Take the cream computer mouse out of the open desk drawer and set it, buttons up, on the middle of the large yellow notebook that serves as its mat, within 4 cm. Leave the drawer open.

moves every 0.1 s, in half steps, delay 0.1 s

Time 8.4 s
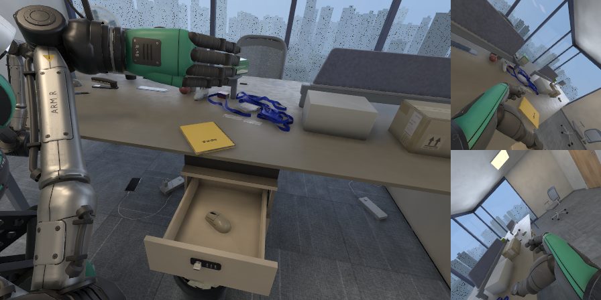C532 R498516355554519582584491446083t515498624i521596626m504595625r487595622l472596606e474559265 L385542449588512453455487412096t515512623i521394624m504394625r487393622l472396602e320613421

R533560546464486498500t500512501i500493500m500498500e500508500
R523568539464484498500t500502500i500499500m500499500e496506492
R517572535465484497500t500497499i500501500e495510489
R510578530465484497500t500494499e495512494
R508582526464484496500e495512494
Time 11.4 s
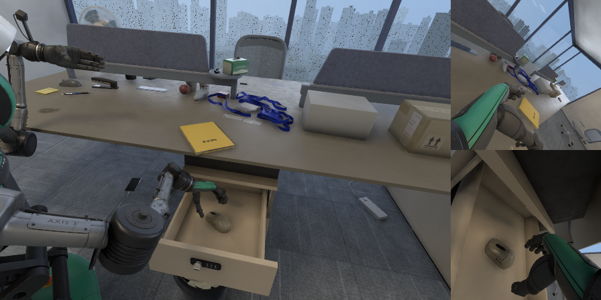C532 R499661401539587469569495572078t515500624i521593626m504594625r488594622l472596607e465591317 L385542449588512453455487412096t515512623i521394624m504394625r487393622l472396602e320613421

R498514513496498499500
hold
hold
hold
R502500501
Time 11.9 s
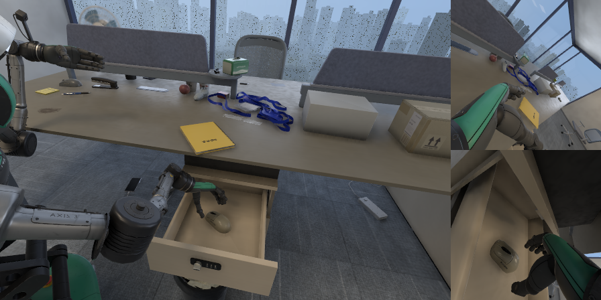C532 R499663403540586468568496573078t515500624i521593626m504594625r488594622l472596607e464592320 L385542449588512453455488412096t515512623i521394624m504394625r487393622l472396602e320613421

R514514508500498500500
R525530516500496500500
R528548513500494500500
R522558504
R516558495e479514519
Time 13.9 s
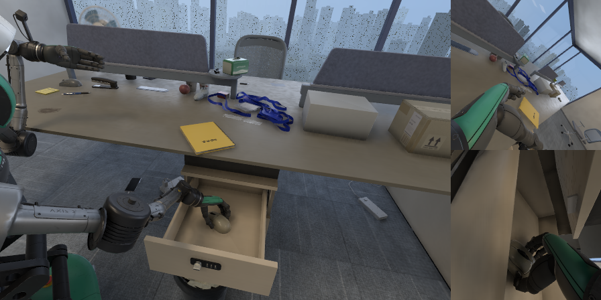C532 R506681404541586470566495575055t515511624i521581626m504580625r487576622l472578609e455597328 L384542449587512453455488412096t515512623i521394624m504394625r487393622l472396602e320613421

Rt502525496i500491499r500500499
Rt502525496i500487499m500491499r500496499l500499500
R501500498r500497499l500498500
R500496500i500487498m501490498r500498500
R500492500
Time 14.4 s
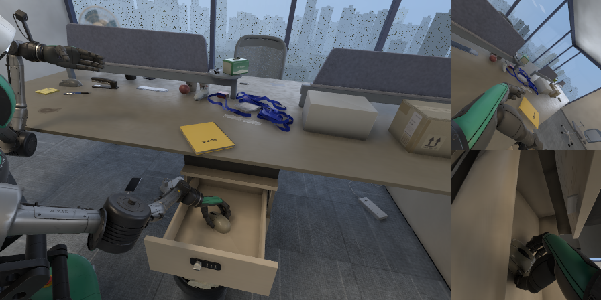C532 R506681404541586469566496575053t515513624i521582626m504580626r487576621l472577609e455597328 L384542449588512453455488412096t515512623i521394624m504394625r487393622l472396602e320613421

R499482502
R498474503
R494464505
R490454503
R492446497
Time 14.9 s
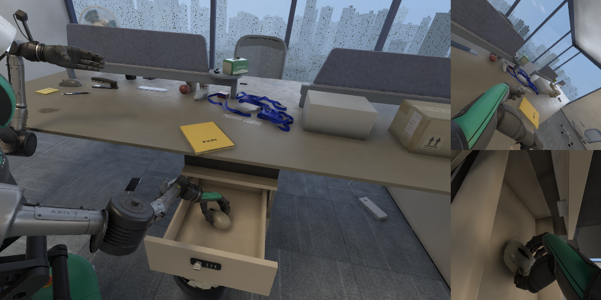C532 R505673405541586469566496575052t515513624i521581625m504579625r487575621l472577609e459595325 L385542449587512453455488412096t515512623i521394624m504394625r487393622l472396602e320613421

R493444490e530476472
R495446484e530474470
R497448480
R499460484
R499478492
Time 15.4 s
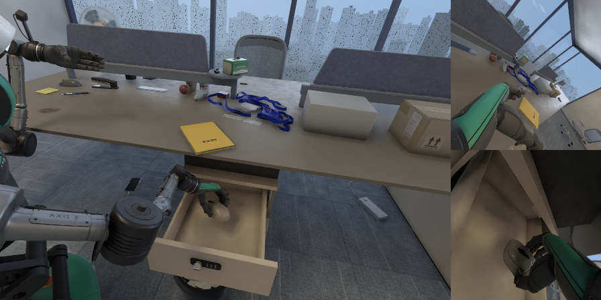C532 R503660401541586470566495575052t515513624i521581625m504579625r487575621l472577609e466589317 L385542449587512453455488412096t515512623i521394624m504394625r487393622l472396602e320613421

Rt500524496r501498500
hold
hold
R493474485500490500500
R485446467500480500500
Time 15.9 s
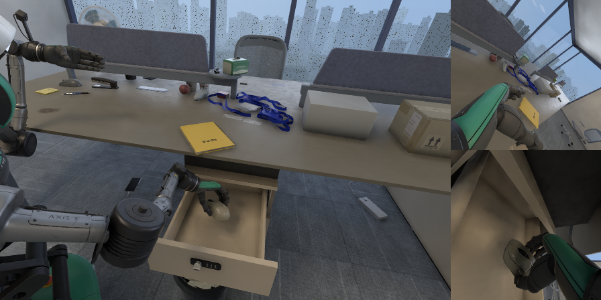C532 R503659401541586470565496576052t515513624i521581625m504579625r488575622l472577609e467589317 L385542449587512453455487412096t515512623i521394624m504394625r487393622l472396602e320613421

R481426449500472500500
R475418442500466500500e537450398
R474408444499464502500e532442399
R475402449499464502500e521442407
R477400461499464502500e513444418
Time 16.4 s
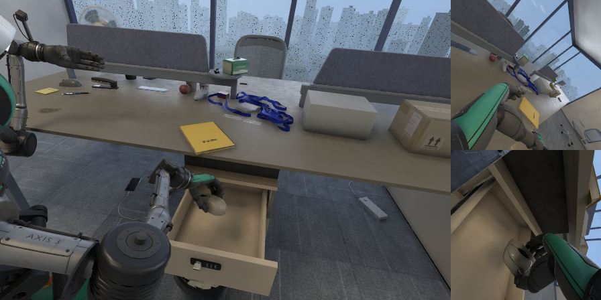C532 R497638388548586483541495591052t515513624i521581625m504579625r488575622l472577609e475579294 L385542449587512453455487412096t515512623i521394624m504394625r487393622l472396602e320613421

R477396473499464502500e506444430
R478392489499464502500e503444448
R479392502499464502500e502446464
R480396517499462502500
R481402536499462502500
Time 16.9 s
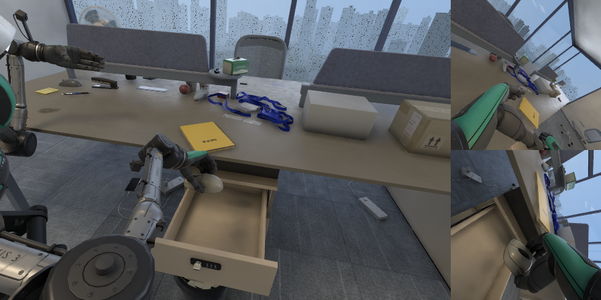C532 R492611385551586499510496599052t515513624i521581625m504579625r488575622l472577609e477565278 L385542449587512453455488412096t515512623i521394624m504394625r487393622l472396602e320613421

R484414555499462502500
R487426572500462500500
R490444587502464501500
R491462597502466501500e506482579
R493482604500468500500
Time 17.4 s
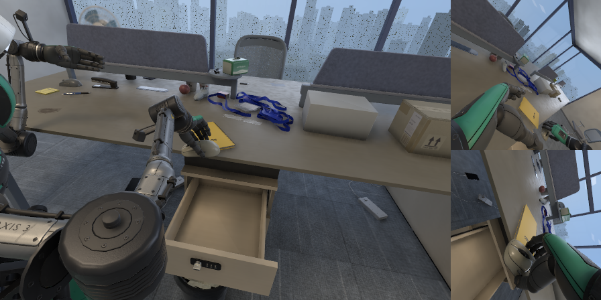C532 R488592406548586517473496596052t515513624i521581625m504579625r488575622l472577609e480556292 L385542449588512453455488412096t515512623i521394624m504394625r487393622l472396602e320613421

R497496605500470500500
R499510603502472501500
R499518599502474501500
R499522586501478498500
R500518572501482498500
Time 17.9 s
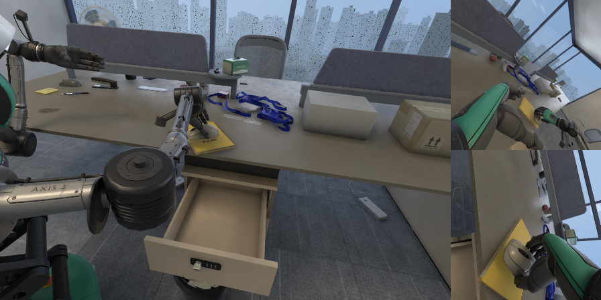C532 R487593430542587527452496588052t515513624i521581625m504579625r488575622l472577609e477558312 L385542449588513453455487412096t515512623i521394624m504394625r487393622l472396602e320613421

R501514556503484500500
R500510540502488501500
R500506520500494500500
hold
R500498500501500498500
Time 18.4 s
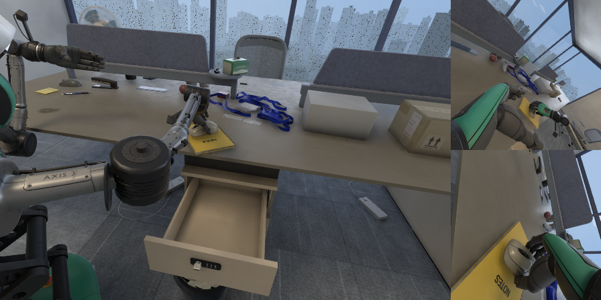C532 R487596442539586532443496582052t515513624i521581625m504579625r488575622l472577609e472561326 L385542449588512453455487412096t515512623i521394624m504394625r487393622l472396602e320613421

R500498500
R500500500
R503504500
R504508501
R504510501
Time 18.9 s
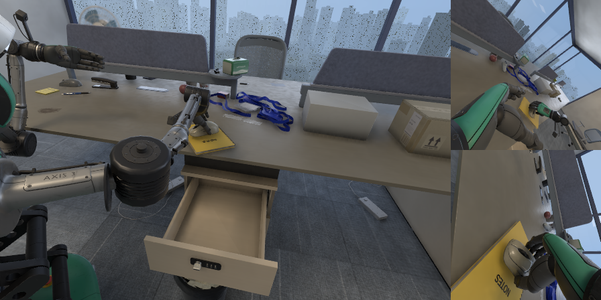C532 R488597442539586532443496582052t515513624i521581625m504579625r488575622l472577609e472561326 L385542449587512453455487412096t515512623i521394624m504394625r487393622l472396602e320613421

R503508502
R503508502
R503508502
R504510501
R503510500e503498500
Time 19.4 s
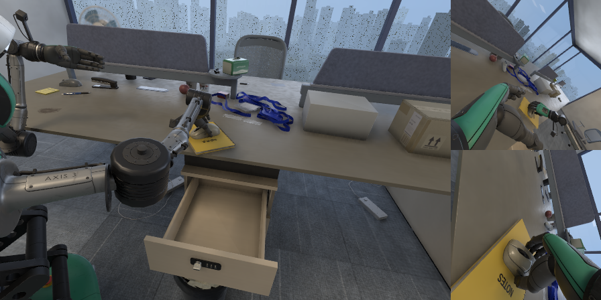C532 R489599442539586532443496582052t515513624i521581625m504579625r488575622l472577609e471563327 L385542449587512453455487412096t515512623i521394624m504394625r487393622l472396602e320613421

R498498499
R500498500e499502502
hold
hold
hold
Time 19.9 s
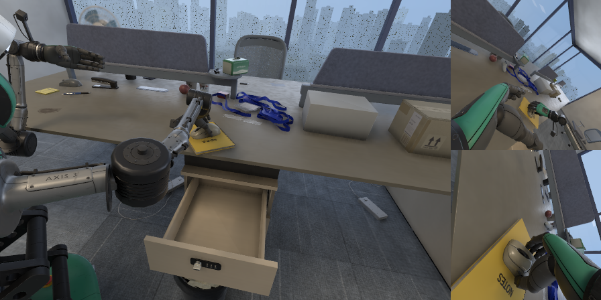C532 R489599443539586532443496582052t515513624i521581625m504579625r488575622l472577609e471563327 L385542449587512453455488412096t515512623i521394624m504394625r487393622l472396602e320613421

hold
Rt500517498i499492500m500493499
Rt500505500i500498500m500498500r500499500
Rt500499500i500501500m500501500r500501500l500501500
Rt500499500i500501500m500501500r500502500l500502500
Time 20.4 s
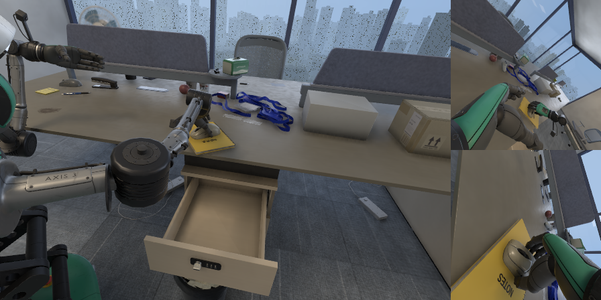C532 R489599443539586532443496582054t515512625i521582625m504580626r488575622l472577609e471563327 L385542449587512453455487412096t515512623i521394624m504394625r487393622l472396602e320613421

Rt500499500i500502500m500502500r500503500l500503500
Rt500498500i500502500m500503500r500503500l500503500
Rt500494500i500506500m500506500r500508500l500508500
Rt500492500i500507500m500508500r500513500l501511500
Rt500495500i500505500
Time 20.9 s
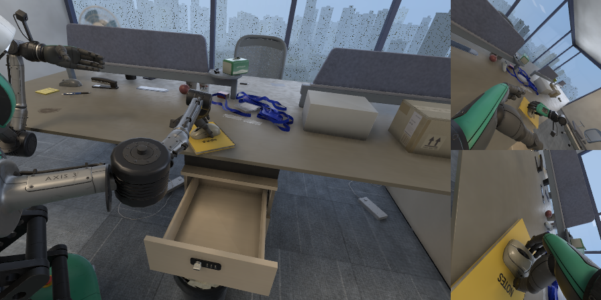C532 R489599443539586532443496582065t515507625i521587625m504585626r488583622l472584609e471563327 L385542449587512453455487412096t515512623i521394624m504394625r487393622l472396602e320613421

hold
R500492497t500497500i500503500m500504500r500504500l499505498
R498468496t500491500i500508500m500509500r500509500l499509496
R495438494t500489500i500508501m500511500r500510500l499510496
R487412491i500507500r500508500
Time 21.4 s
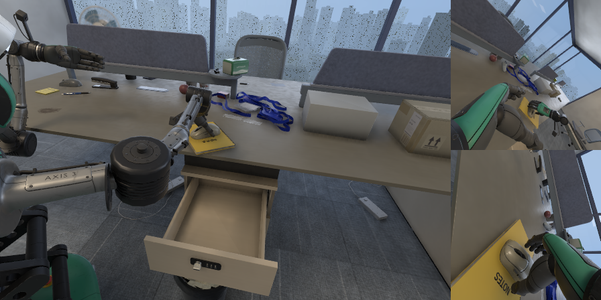C532 R488595442539586532443496582084t515497625i521596626m504596626r488597622l472597606e471562327 L385542449587512453455487412096t515512623i521394624m504394625r487393622l472396602e320613421

R481402486i500503500
R477404483e505452489
R479416482
R482430484
R484448488
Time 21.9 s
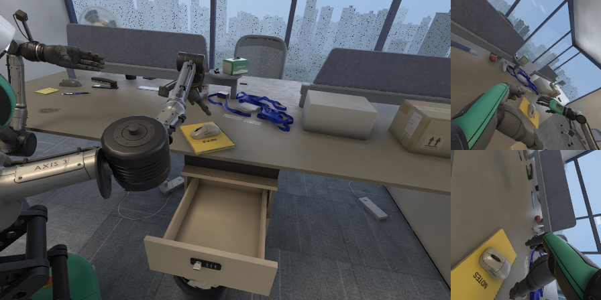C532 R483572438540586532443496582095t515492624i521601626m504601626r488602622l472601604e473551324 L385542449587512453455488412096t515512623i521394624m504394625r487393622l472396602e320613421

R492470494
R497490498
hold
hold
hold
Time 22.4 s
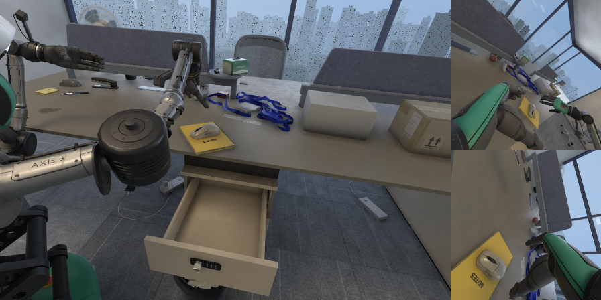C532 R482566437539586532443496582095t515492624i521601626m504601626r488602622l472601604e473548324 L385542449587512453455487412096t515512623i521394624m504394625r487393622l472396602e320613421

hold
hold
hold
hold
hold
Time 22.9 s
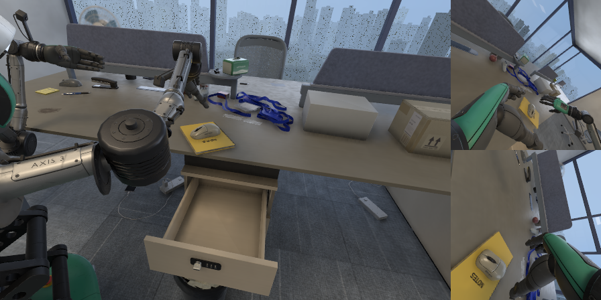C532 R482567437539586532443496582095t515492624i521601626m504601626r488602622l472601604e473548324 L385542449587512453455487412096t515512623i521394624m504394625r487393622l472396602e320613421

hold
hold
hold
hold
hold
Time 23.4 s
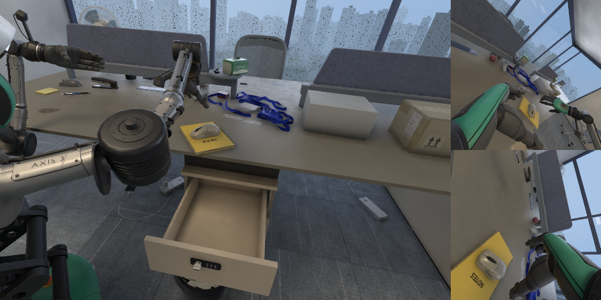C532 R482567437539586532443496582095t515492624i521601626m504601626r488602622l472601604e473548324 L385542449587512453455487412096t515512623i521394624m504394625r487393622l472396602e320613421

hold
